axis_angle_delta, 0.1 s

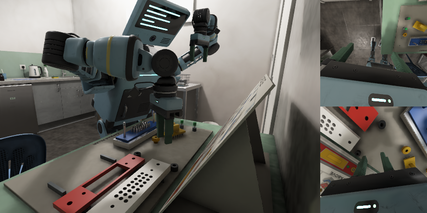R 573 -286 82, 0 1 -100, -95 32 0, 40. L 371 177 322, 0 0 -100, 0 -100 0, 110. Base. Camera 898 -627 282, -69 69 -23, 70 71 2

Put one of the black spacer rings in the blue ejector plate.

right position: 4.5 -1.5 -1.2; rotation: 0.00 0.00 -1.00 9.0
left position: 0.0 0.0 0.0
